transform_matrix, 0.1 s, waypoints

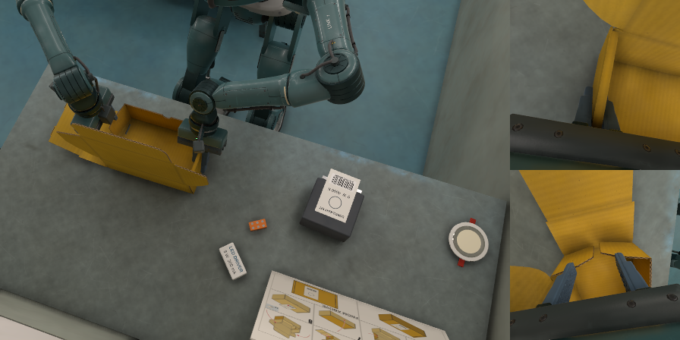R 536 -118 90, 0 1 -100, -99 -12 -1, 60. L 517 120 28, 50 5 -87, 10 -100 -1, 9. Base. Camera 802 394 1080, -30 -13 -95, -39 92 0
right matrix: 0.116 -0.993 0.005 0.536 -0.993 -0.116 0.008 -0.118 -0.007 -0.006 -1.000 0.090; gripper: 0.060
left matrix: 0.863 0.097 0.496 0.517 0.081 -0.995 0.054 0.120 0.499 -0.007 -0.867 0.028; gripper: 0.009
base: 0.000 0.000 0.000

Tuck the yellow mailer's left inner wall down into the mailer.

right matrix: 0.193 -0.980 0.053 0.523 -0.980 -0.190 0.066 -0.134 -0.055 -0.064 -0.996 0.107; gripper: 0.020
left matrix: 0.860 0.106 0.498 0.517 0.095 -0.994 0.047 0.121 0.501 0.007 -0.866 0.024; gripper: 0.000
base: 0.000 0.001 0.000
